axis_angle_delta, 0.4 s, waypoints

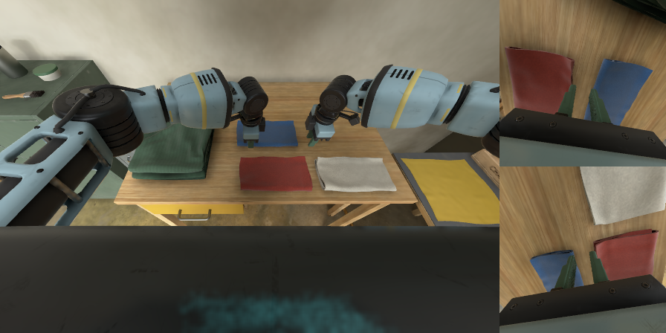R 575 -227 885, 14 0 -99, -99 -1 -14, 26. L 569 -2 883, 14 0 -99, 99 1 14, 26. Base. Head 0 57. Camera 156 1 1353, 54 0 -84, 0 -100 0

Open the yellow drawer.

right position: 0.0 -0.1 -0.1; rotation: 0.92 0.39 0.04 0.1
left position: 0.0 -0.1 0.0; rotation: 0.92 0.39 0.03 0.1
base: 0.0 0.8 0.0
